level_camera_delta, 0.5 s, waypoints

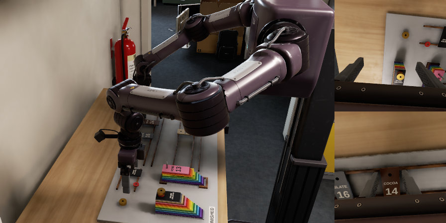R -93 855 1394, 0 100 0, 12 0 99, 48. L -93 698 802, 0 100 0, 12 0 99, 110. Base. Camera 1632, 1 50 86, 100 -3 0

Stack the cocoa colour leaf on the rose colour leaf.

R500505499500500500486 B500500500
